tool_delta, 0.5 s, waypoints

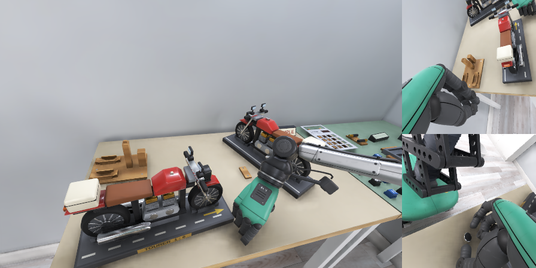R 155 428 237, 0 100 0, -67 0 -74, 17, tips 17 25 106, 17 70 107, 6 43 75, -10 40 66, -22 39 60. L -375 141 166, 1 100 0, -65 0 -76, 0, tips 15 -42 124, 24 -50 126, 6 -49 124, -10 -42 60, -21 -40 54. Base. Camera 430, 4 54 84, 100 -7 0

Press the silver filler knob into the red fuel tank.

R500499505500500500500t501500500i500500500m500500500r500500500l500500500 L500500500t500497499i499502499m500501500r500500500l500500500 B500500500
